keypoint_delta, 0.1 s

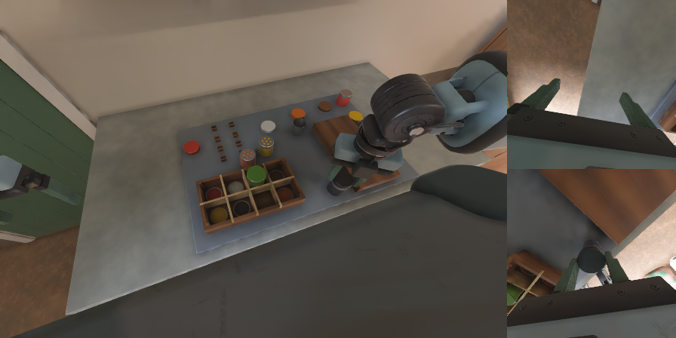R 220 383 212, 1 100 0, 96 -1 -29, 48. L -421 339 122, 0 100 -1, 95 0 32, 110. Base. Head -19 58. Camera 458, 0 85 53, 100 0 0

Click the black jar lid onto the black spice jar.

R500511500510499498490500504 L500500500 B500500500
